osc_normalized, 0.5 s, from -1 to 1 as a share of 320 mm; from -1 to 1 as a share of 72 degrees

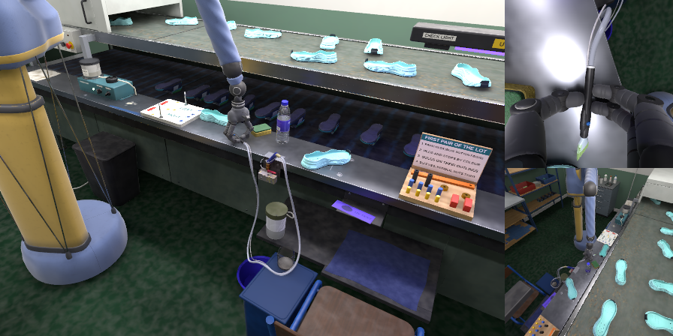R 79 -973 753, -4 -2 -100, -58 81 1, 9, tips 0 -18 158, 15 14 161, -15 13 161. Base. Camera -1387 -1118 1562, 83 4 -55, 6 -100 1

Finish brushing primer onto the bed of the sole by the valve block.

[0.000, -0.001, -0.001, 0.000, 0.000, 0.000, 0.38, 0.000, -0.066, 0.013, 0.000, 0.071, 0.011, 0.000, 0.084, 0.008, 0.000, 0.000, 0.000]
